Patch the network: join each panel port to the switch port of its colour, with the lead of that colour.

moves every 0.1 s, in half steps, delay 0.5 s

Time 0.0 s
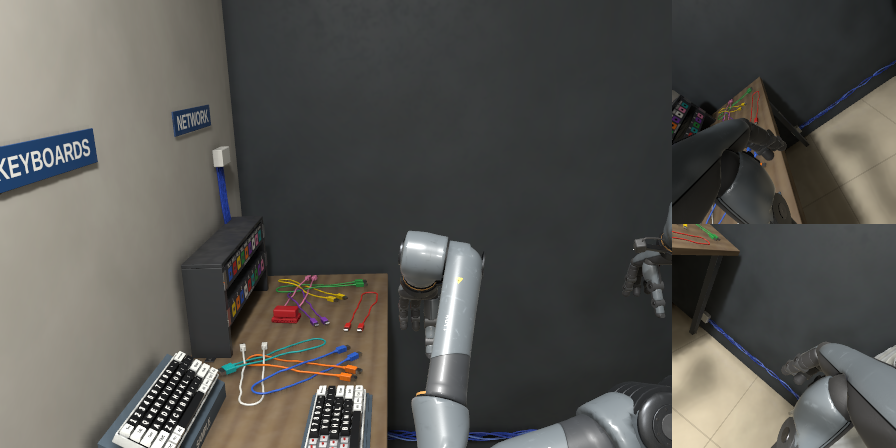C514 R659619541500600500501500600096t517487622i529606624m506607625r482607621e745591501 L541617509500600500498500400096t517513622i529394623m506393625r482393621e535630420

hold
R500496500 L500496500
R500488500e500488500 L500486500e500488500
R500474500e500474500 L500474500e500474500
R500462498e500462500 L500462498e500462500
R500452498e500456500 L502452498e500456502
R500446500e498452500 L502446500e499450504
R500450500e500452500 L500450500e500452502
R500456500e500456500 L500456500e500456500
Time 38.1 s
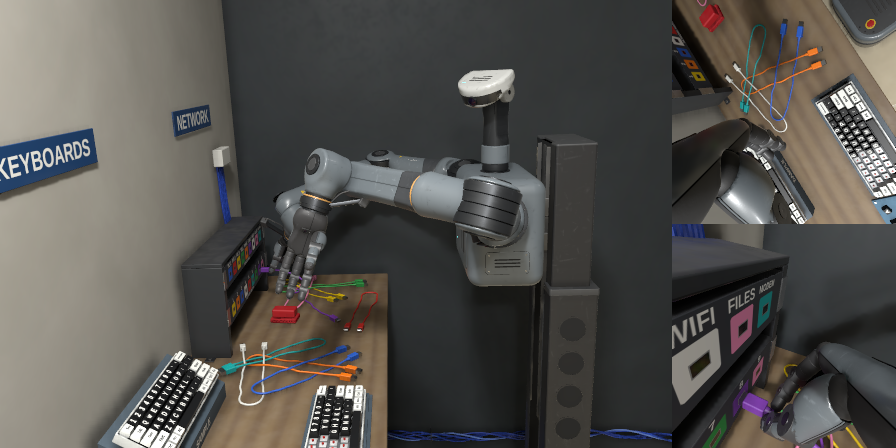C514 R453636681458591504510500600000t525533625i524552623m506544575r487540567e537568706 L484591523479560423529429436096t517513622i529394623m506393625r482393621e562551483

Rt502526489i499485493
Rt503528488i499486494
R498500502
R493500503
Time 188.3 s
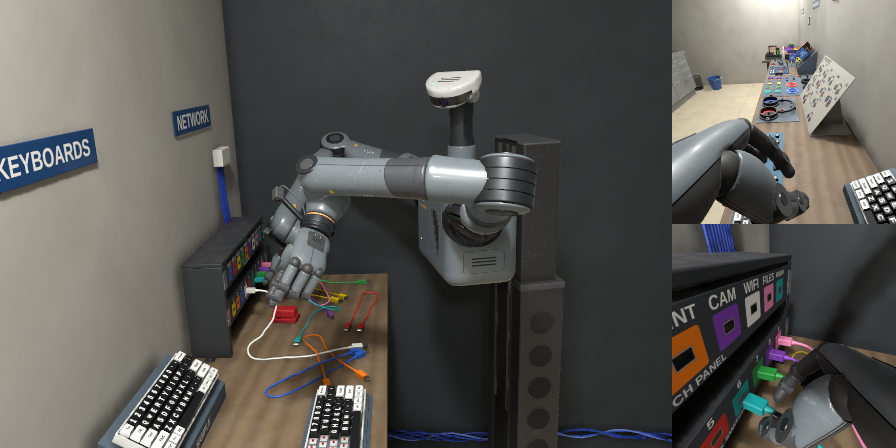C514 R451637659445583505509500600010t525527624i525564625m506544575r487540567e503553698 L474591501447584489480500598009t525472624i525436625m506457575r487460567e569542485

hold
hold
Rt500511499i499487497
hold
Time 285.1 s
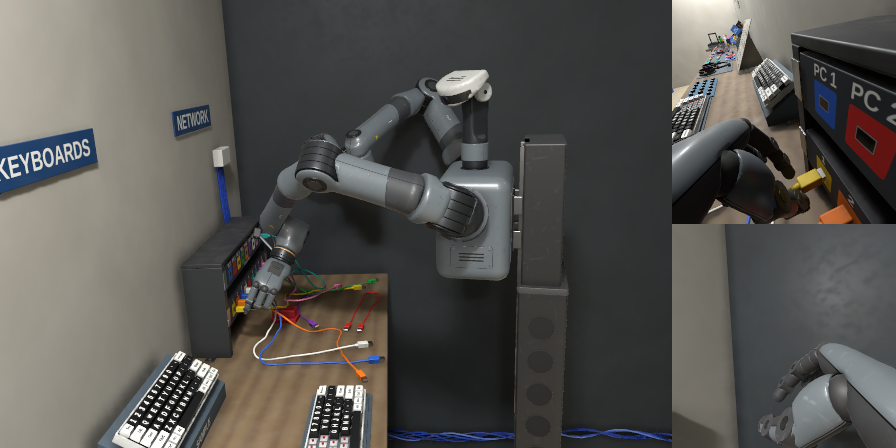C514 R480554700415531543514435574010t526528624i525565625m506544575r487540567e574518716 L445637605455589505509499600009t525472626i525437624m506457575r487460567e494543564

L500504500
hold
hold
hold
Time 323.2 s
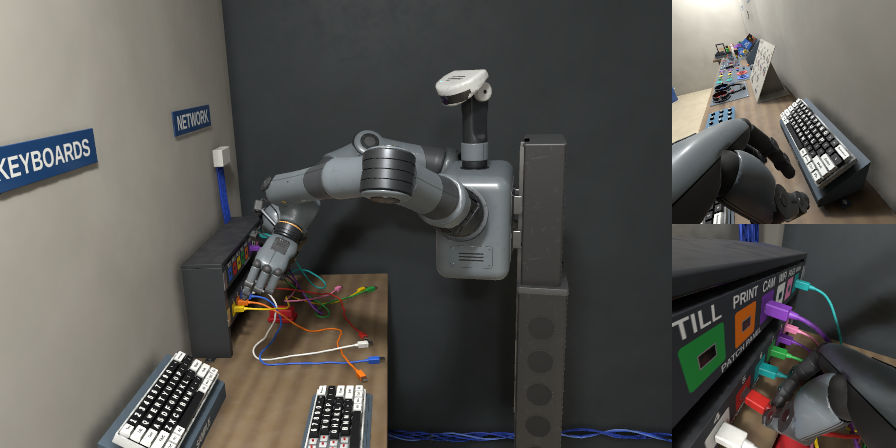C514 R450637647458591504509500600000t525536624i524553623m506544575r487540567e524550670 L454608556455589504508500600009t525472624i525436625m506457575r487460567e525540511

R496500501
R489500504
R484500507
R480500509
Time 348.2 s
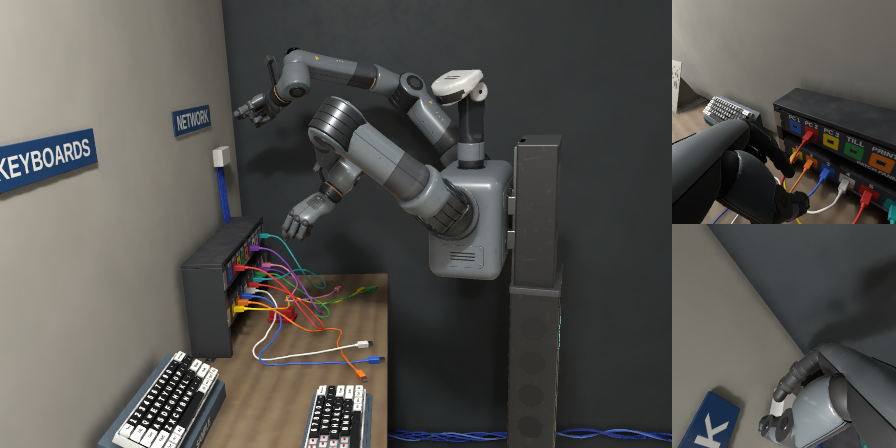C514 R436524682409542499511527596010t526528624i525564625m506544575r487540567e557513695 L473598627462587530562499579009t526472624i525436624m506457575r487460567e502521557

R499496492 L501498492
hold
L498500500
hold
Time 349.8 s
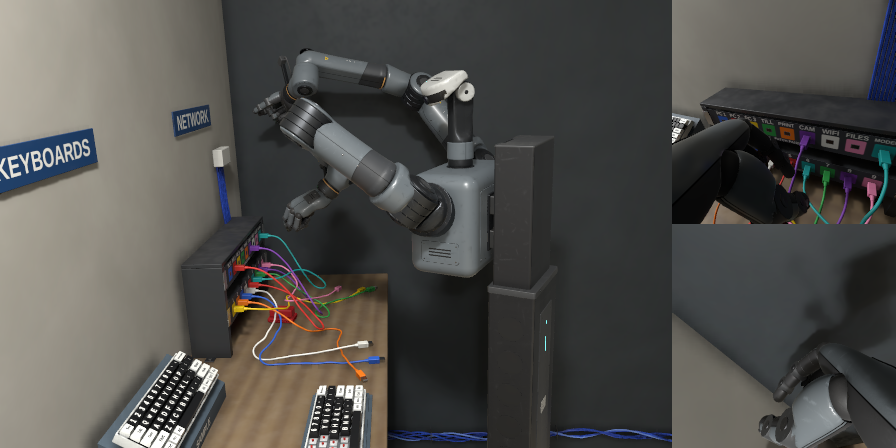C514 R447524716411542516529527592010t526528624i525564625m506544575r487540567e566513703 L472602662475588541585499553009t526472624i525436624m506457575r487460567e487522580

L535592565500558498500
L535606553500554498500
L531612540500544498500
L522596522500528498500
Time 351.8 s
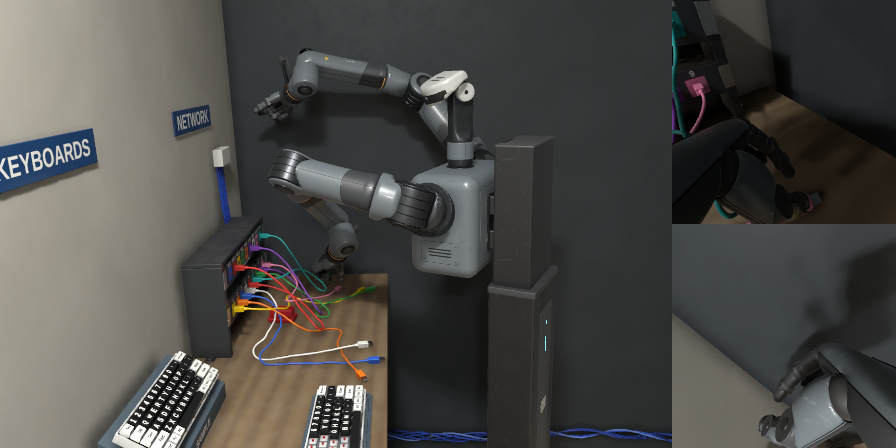C514 R447524716411542516529527592010t526528624i525564625m506544575r487540567e566513703 L496653693525587542590495457009t526472624i525436624m506457575r487460567e475553605

L500500500
hold
hold
L500502500
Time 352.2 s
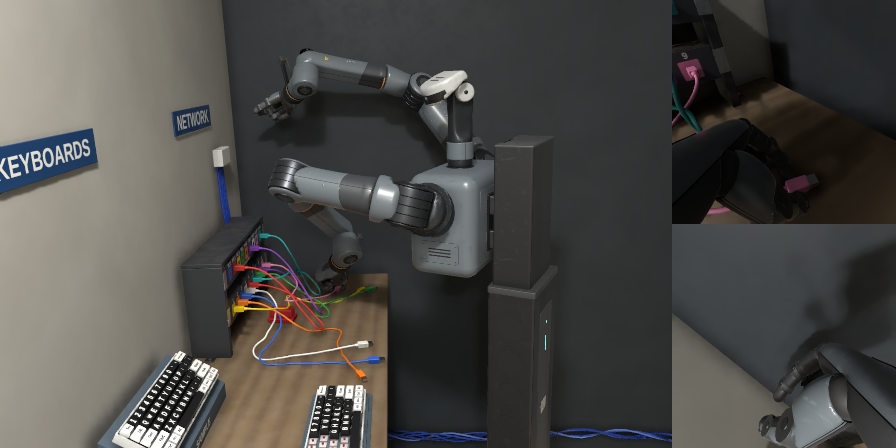C514 R447524716411542516529527592010t526528624i525564625m506544575r487540567e566513703 L497660693525587542590494457009t526472624i525436624m506457575r487460567e474558606

L502504500
hold
hold
L500502500t499494500
Lt499492500i499510499
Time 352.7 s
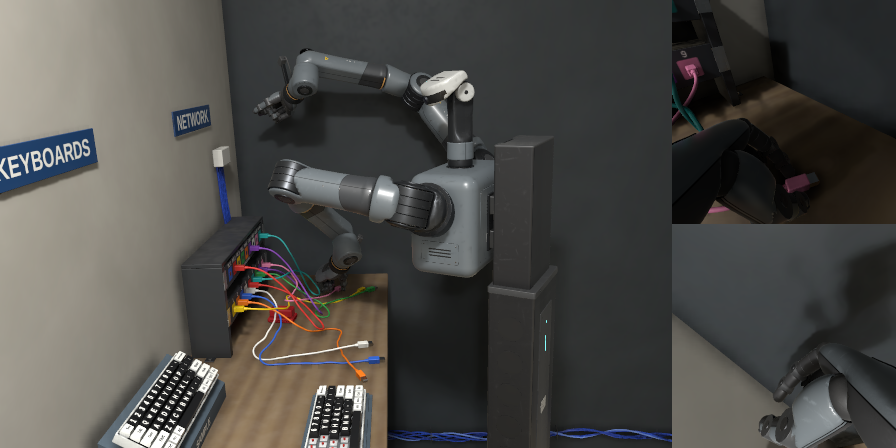C514 R447524716411542516529527592010t526528624i525564625m506544575r487540567e566513703 L497660693525587542590494457009t526472624i525436624m506457575r487460567e474558606

Li499512497
hold
Lt500493500
Lt500490499
Lt501486497
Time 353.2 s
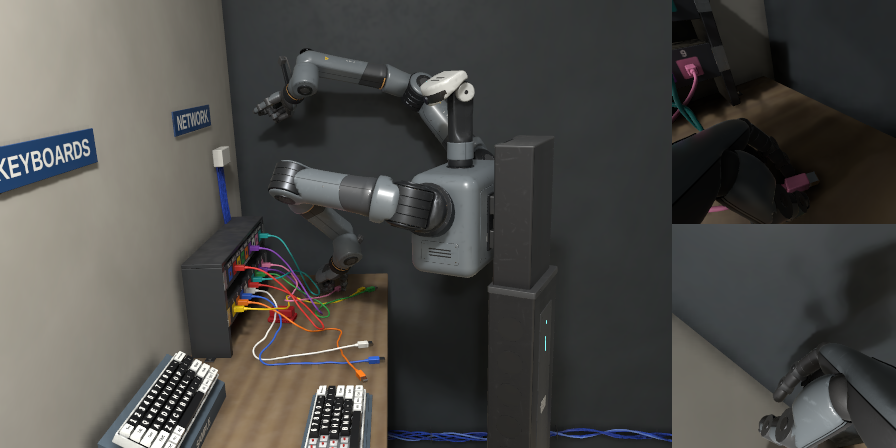C514 R447524716411542516529527592010t526528624i525564625m506544575r487540567e566513703 L497660693525587542590495457008t525471624i525436624m506457575r487460567e474558606

Lt501484495
Lt501482494
Lt500483494
hold
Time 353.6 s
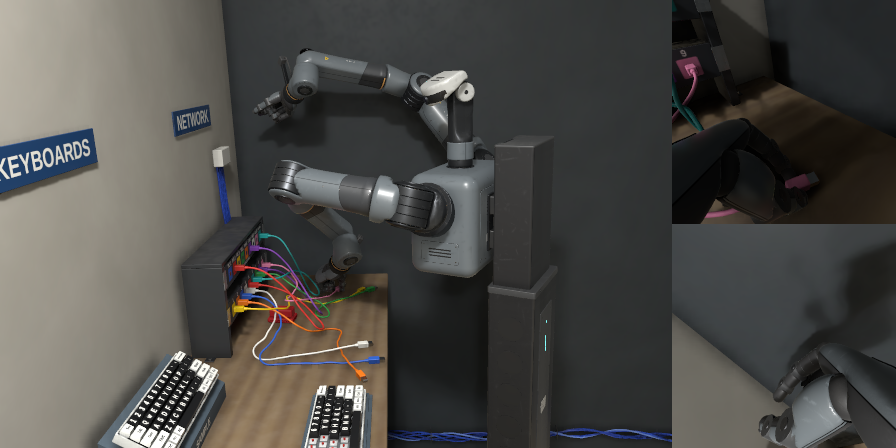C514 R447524716411542516529527592010t526528624i525564625m506544575r487540567e566513703 L497660693525587542590494457002t525468625i525441624m506457575r487460567e474558606

hold
hold
L498482500
L498456500
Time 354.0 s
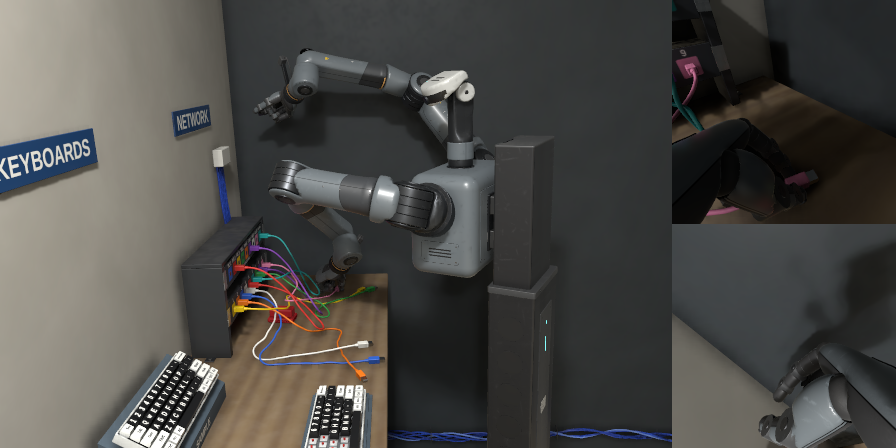C514 R447524716411542516529527592010t526528624i525564625m506544575r487540567e566513703 L498660693526587542590494457000t525464625i525439624m506457575r487460567e474558606

L492422501500496502500e511436484
L488402498500488502500e516424479
L480392498500474500500e517426473
L472396497500464500500e519440475
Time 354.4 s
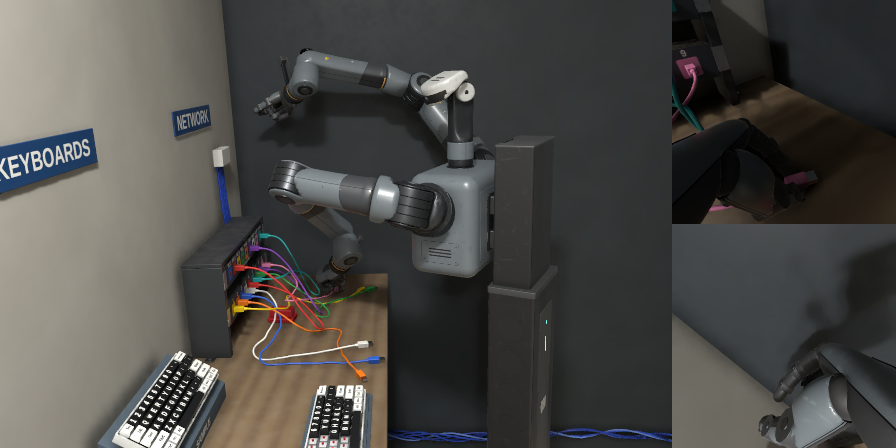C514 R447524716411542516529527592010t526528624i525564625m506544575r487540567e566513703 L498660693525587542590494457000t524463624i525437625m506457575r487460567e474558606

L466406496500456500500e519450483
L465422494500452500500
L463432493500450502500
L465444492500452502500
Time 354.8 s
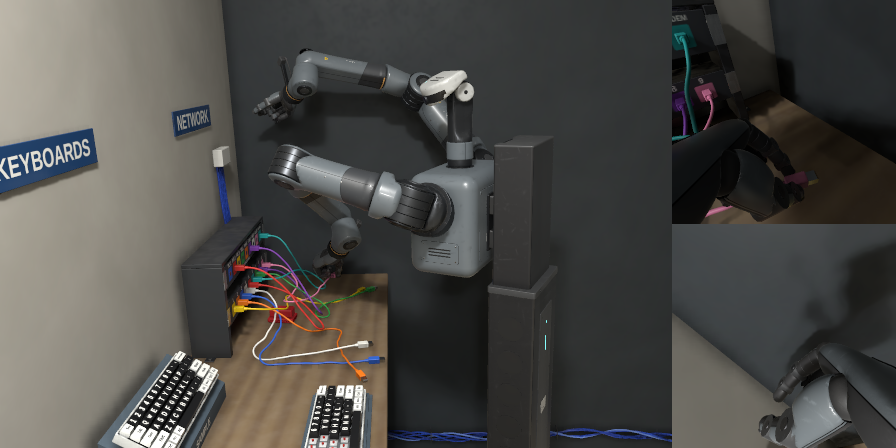C514 R447524716411542516529527592010t526528624i525564625m506544575r487540567e566513703 L496646693523587543592495461000t524462624i525437625m506457575r487460567e476547603

L467452492500450502500
L467460492500450502500
L467466492500452502500
L467470490500452502500
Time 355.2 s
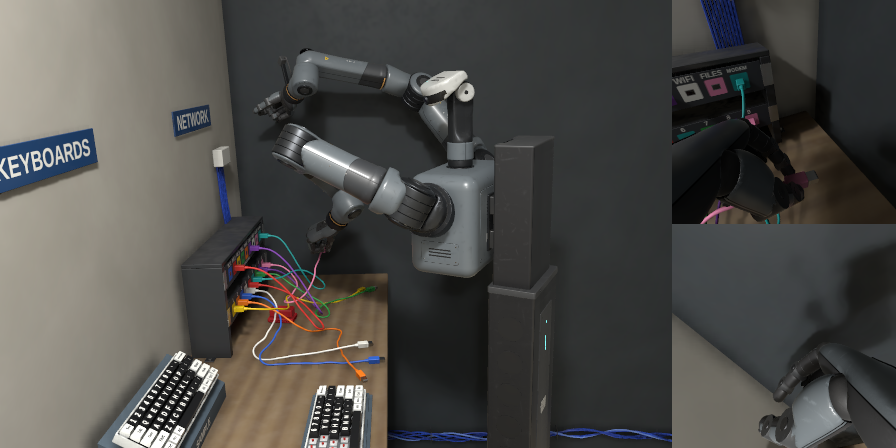C514 R447524716411542516529527592010t526528624i525564625m506544575r487540567e566513703 L488626692508587548599495491000t524462624i525437625m506457575r487460567e480536599

L467476490500450502500
L469480490500450502500e514498533
L469484490498452500500
L469486490498452500500
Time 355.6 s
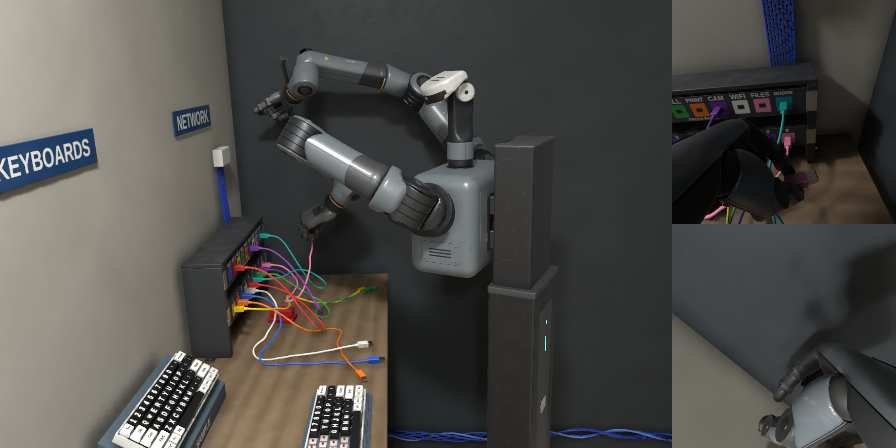C514 R447524716411542516529527592010t526528624i525564625m506544575r487540567e566513703 L480615690490587548596497527000t524462624i525436625m506457575r487460567e483532601

L471492491498452502500
L471496491500450502500
L471500491500452502500
L469504492498452500500
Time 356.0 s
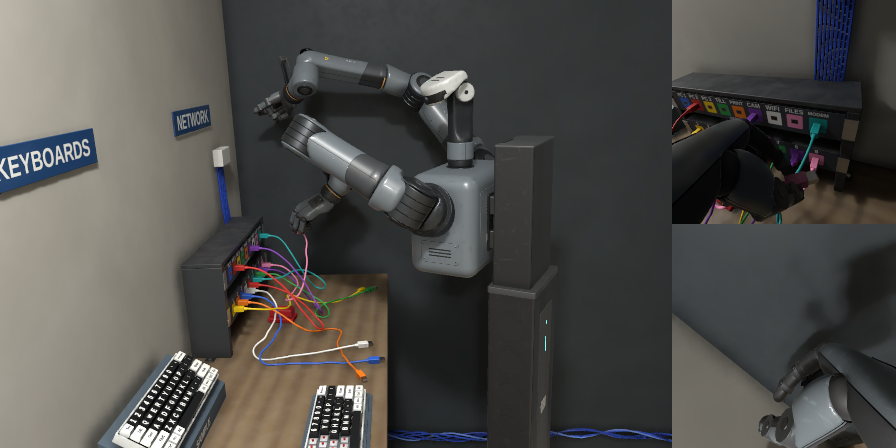C514 R447524716411542516529527592010t526528624i525564625m506544575r487540567e566513703 L474610688474587542583497556000t524462624i525436625m506457575r487460567e486532607

L469512492498452500500e509528538
L467518494500452502500e515526541
L468522496500464502500e510526532
L472522499500478500500e502526521
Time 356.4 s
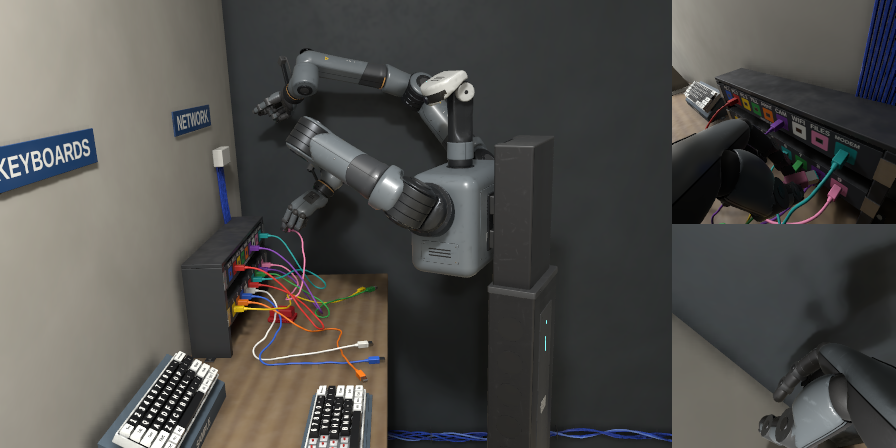C514 R447524716411542516529527592010t526528624i525564625m506544575r487540567e566513703 L467607685461588528557499582000t524462624i525436625m506457575r487460567e487535614

L482514499500490500500
hold
hold
hold
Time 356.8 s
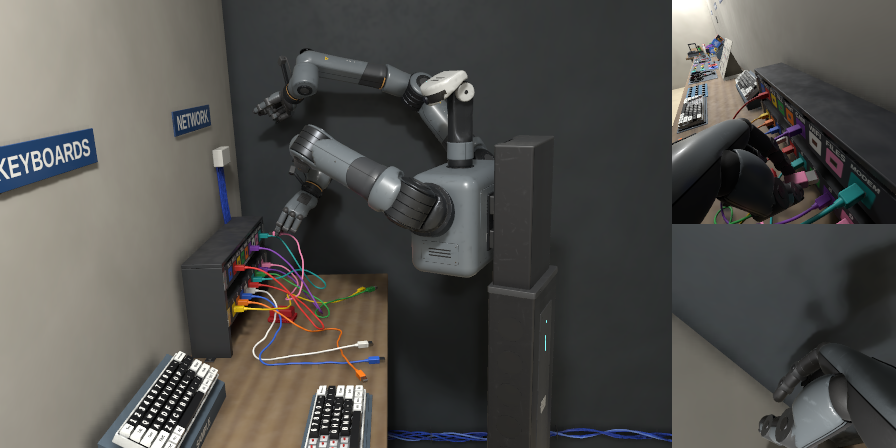C514 R447524716411542516529527592010t526528624i525564625m506544575r487540567e566513703 L459609683452587509519500598000t524462624i525436625m506457575r487460567e489541622

hold
hold
L493500503500494500500
L487498504500488498500
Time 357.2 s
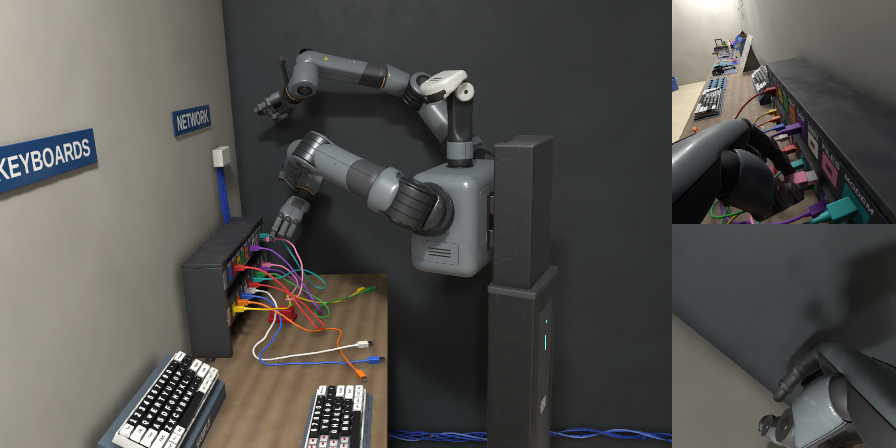C514 R447524716411542516529527592010t526528624i525564625m506544575r487540567e566513703 L454613682452587504509500600000t524462624i525436625m506457575r487460567e489544625

L485498503500488498500
L485500503500488500500
L487500504
L489500502
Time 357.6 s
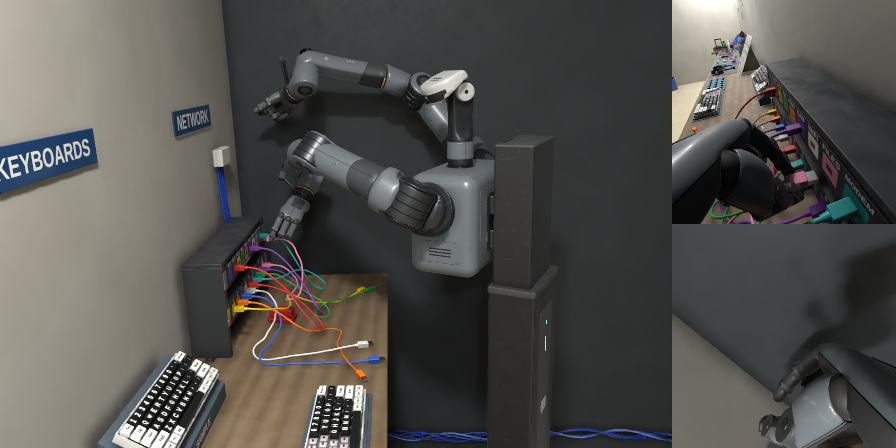C514 R447524716411542516529527592010t526528624i525564625m506544575r487540567e566513703 L455613682451587504509500600000t524462624i525436625m506457575r487460567e489544625

L490498500
L490498500
L488500500
L486502501
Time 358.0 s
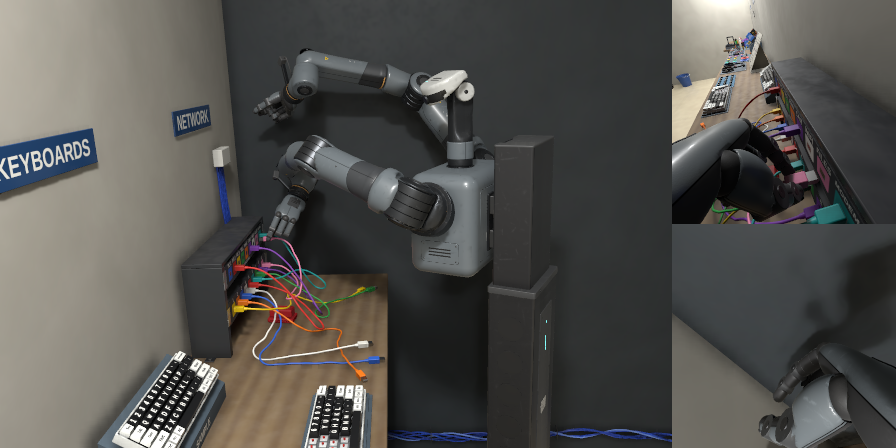C514 R447524716411542516529527592010t526528624i525564625m506544575r487540567e566513703 L452612683452588501501500600000t524462624i525436625m506457575r487460567e490548628

L486502501
hold
R494504501 L488502500
hold
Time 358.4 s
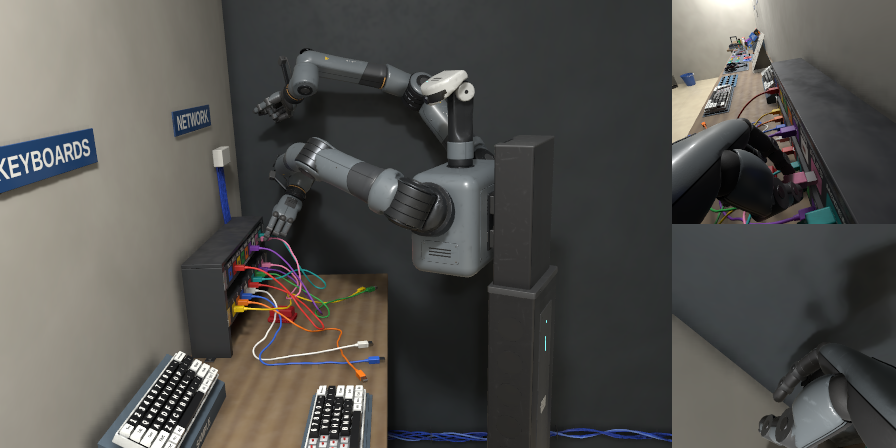C514 R447524716411542516529527592010t526528624i525564625m506544575r487540567e566513703 L450612683452588500499500600000t523462624i525436625m506457575r487460567e490549629

hold
L506502499
L521502498
R498500502 L518502499
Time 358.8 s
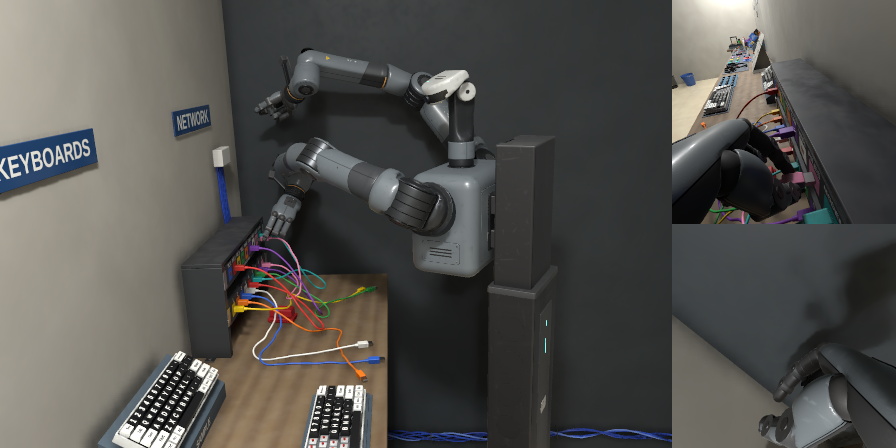C514 R447524716411542516529527592010t526528624i525564625m506544575r487540567e566513703 L449612683452588500499500600000t522460623i525435625m506457575r487460567e490549629

L510500500
R504498499
hold
R500500500
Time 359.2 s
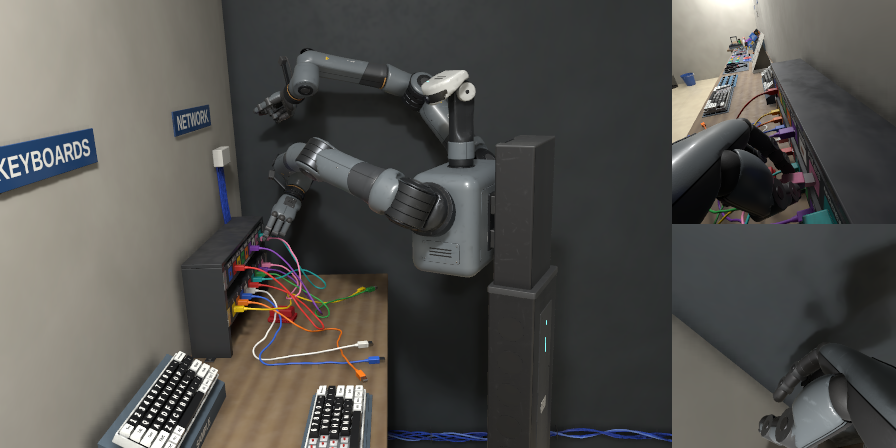C514 R447524716411542516529527592010t526528624i525564625m506544575r487540567e566513703 L450612683452588500499500600000t522460623i525435625m506457575r487460567e490549628

L496502501499498504500
L491504503499496508500
L491504503499496508500
L490502500
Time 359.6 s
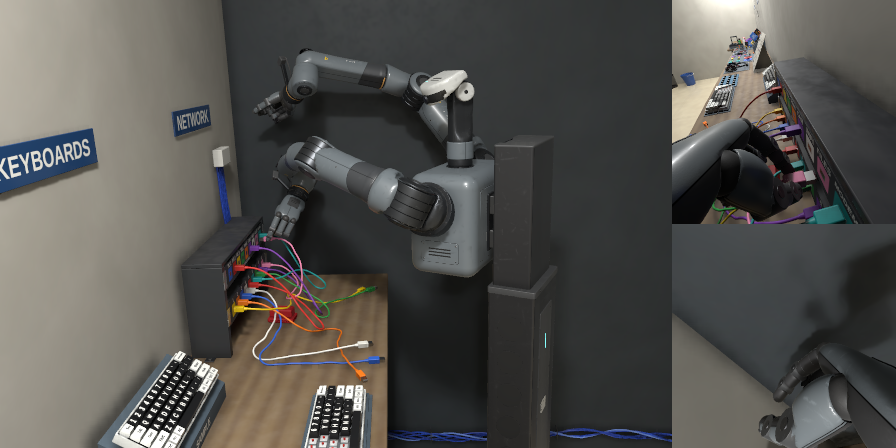C514 R447524716411542516529527592010t526528624i525564625m506544575r487540567e566513703 L452612683452588500499500600000t523460623i525435625m506457575r487460567e490548628

L490500500
L490500500
L492500501
L492500501
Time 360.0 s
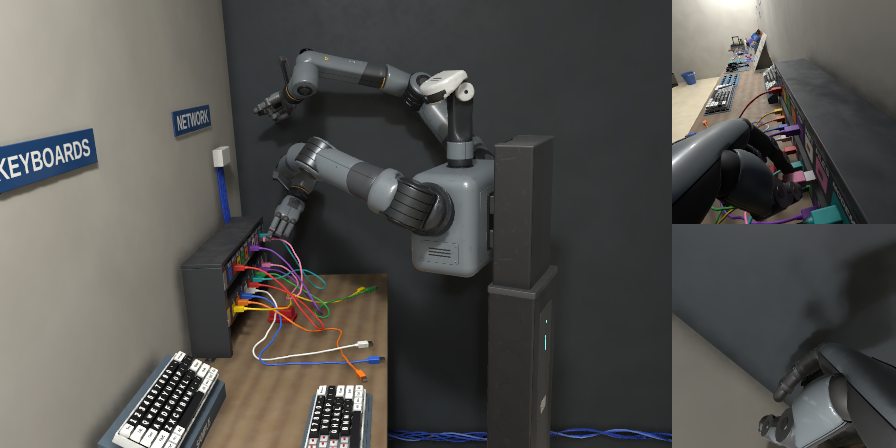C514 R447524716411542516529527592010t526528624i525564625m506544575r487540567e566513703 L451613683449586499498500600000t523460623i525435625m506457575r487460567e491549629

hold
hold
hold
L490502500
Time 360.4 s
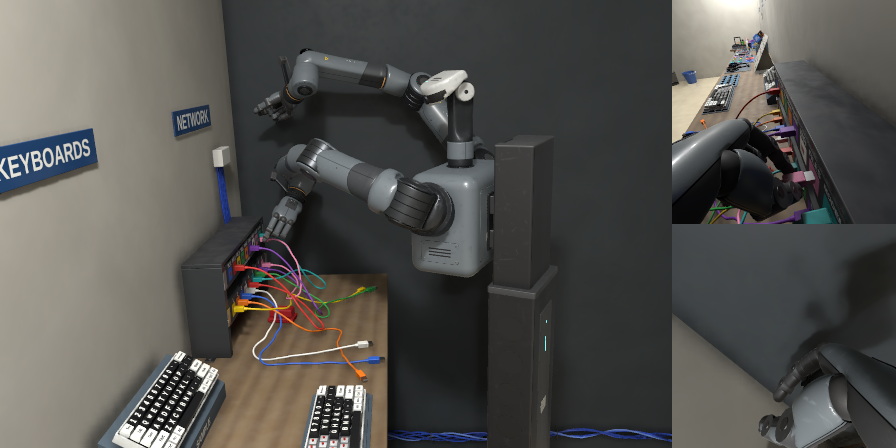C514 R447524716411542516529527592010t526528624i525564625m506544575r487540567e566513703 L449613683448585498497501600000t523460623i525435625m506457575r487460567e491550630

R498500500 L486502499
hold
hold
R496502499
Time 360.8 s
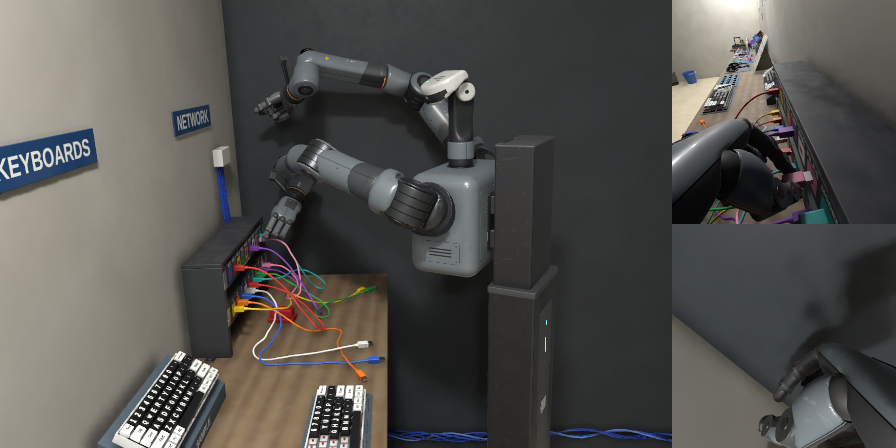C514 R447524716411542516529527592010t526528624i525564625m506544575r487540567e566513703 L448613684448585498497501600000t523460623i525435625m506457575r487460567e491550630

hold
Lt503510500i500502499
Lt507520500
Lt510519498i500503498
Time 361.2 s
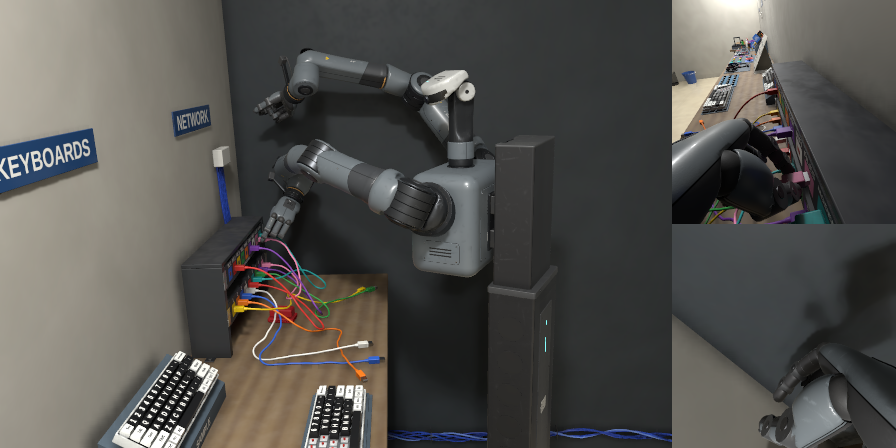C514 R447524716411542516529527592010t526528624i525564625m506544575r487540567e566513703 L448613684448585498497501600000t522460623i525435625m506457575r487460567e491550630

R500500502 Lt503513500i500504499
L502500502t497500501i500504499
Lt493495503i500504500
Lt490490502i500503500
Lt491488501i500503500
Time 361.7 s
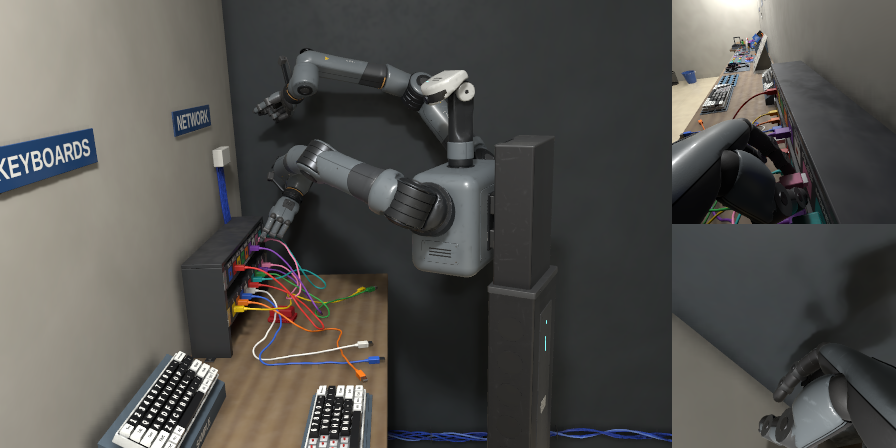C514 R447524716411542516529527592010t526528624i525564625m506544575r487540567e566513703 L447613683448585498497500600010t527473623i525435625m506457575r487460567e491550630

Lt499496500i500503500
Lt505502499
Lt506505499
L500500502t504504499i500503498
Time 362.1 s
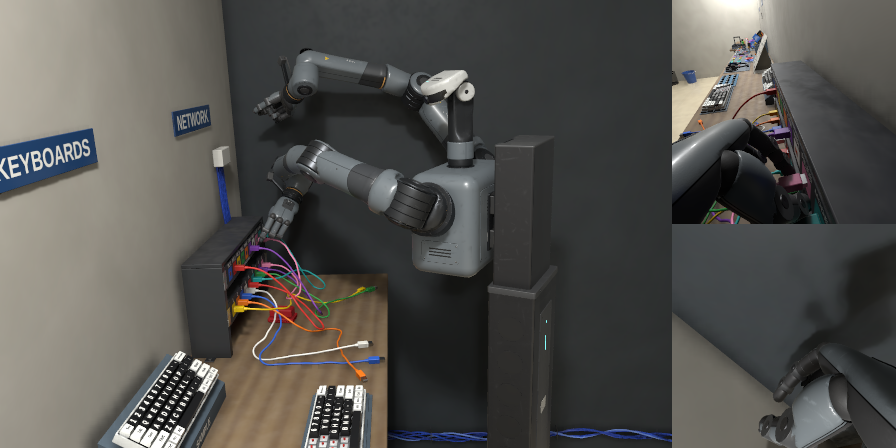C514 R447524716411542516529527592010t526528624i525564625m506544575r487540567e566513703 L447613683448585498497500600011t525474624i525436625m506457575r487460567e491550630

hold
Li500502498
L506500499500504498500t500501500i500503498
L513500494501510496500i500504499
